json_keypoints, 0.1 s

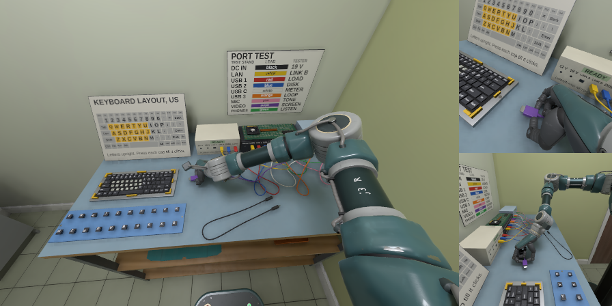R 542 110 10, -6 40 -91, 99 17 0, 6, tips 18 31 106, 19 61 108, 7 43 70, -10 40 62, -21 40 56. Base. Head -4 45. Camera 136 -8 571, 70 -5 -71, -7 -100 0
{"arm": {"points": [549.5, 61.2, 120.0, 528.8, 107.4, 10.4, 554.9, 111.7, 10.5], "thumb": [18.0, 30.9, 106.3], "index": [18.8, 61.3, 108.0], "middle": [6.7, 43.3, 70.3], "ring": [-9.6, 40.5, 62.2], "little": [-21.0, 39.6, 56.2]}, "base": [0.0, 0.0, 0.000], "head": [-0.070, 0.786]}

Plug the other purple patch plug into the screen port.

{"arm": {"points": [549.1, 57.3, 156.6, 531.9, 104.3, 47.1, 551.6, 107.4, 47.1], "thumb": [19.9, 48.4, 96.9], "index": [22.0, 43.2, 96.8], "middle": [6.7, 43.3, 68.2], "ring": [-9.6, 40.5, 59.2], "little": [-21.0, 39.6, 54.2]}, "base": [-0.1, 0.0, 0.000]}
